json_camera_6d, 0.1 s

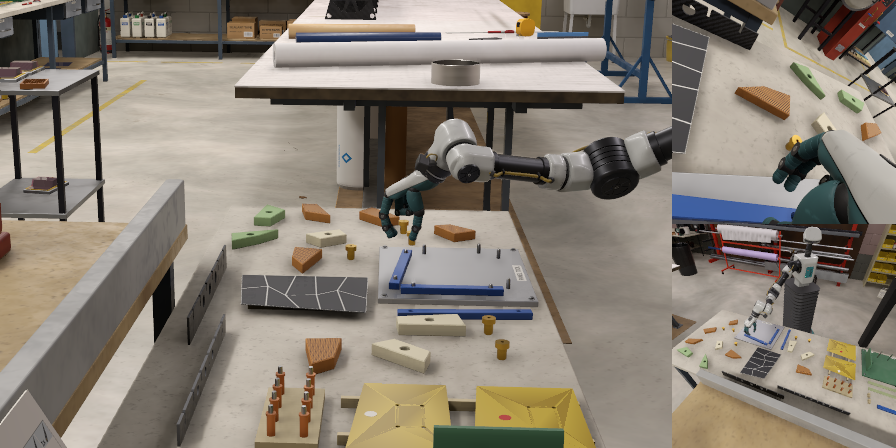R 134 17 2213, -1 96 26, -84 -15 51, 32, tips 15 24 125, 24 70 125, 7 71 126, -10 40 66, -21 39 59. Base. Camera 1473, 1 -96 -27
{"arm": {"position": [0.134, 0.017, 2.213], "rotation": [-0.535, 0.220, -0.816, -0.845, -0.147, 0.515], "gripper": 0.032, "thumb": [0.015, 0.024, 0.125], "index": [0.024, 0.070, 0.125], "middle": [0.007, 0.071, 0.126], "ring": [-0.010, 0.040, 0.066], "little": [-0.021, 0.039, 0.059]}, "base": [0.000, 0.000, 0.000]}

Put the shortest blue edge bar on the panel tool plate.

{"arm": {"position": [0.133, 0.018, 2.214], "rotation": [-0.535, 0.222, -0.815, -0.845, -0.146, 0.515], "gripper": 0.031, "thumb": [0.015, 0.024, 0.125], "index": [0.024, 0.070, 0.125], "middle": [0.007, 0.071, 0.125], "ring": [-0.010, 0.040, 0.065], "little": [-0.021, 0.040, 0.059]}, "base": [0.019, 0.004, 0.017]}
